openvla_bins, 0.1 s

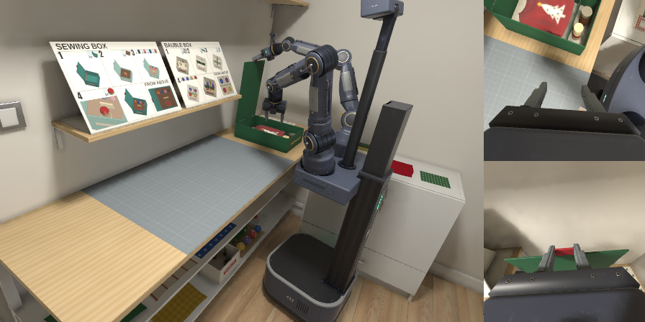R 87 -633 1715, -79 15 60, 53 -33 78, 36. L 169 -214 1449, 6 63 77, 95 20 -23, 68. Base. Camera 684, 9 -89 -45

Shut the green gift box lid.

133 130 126 128 128 127 2 128 128 128 128 128 128 158 128 128 128
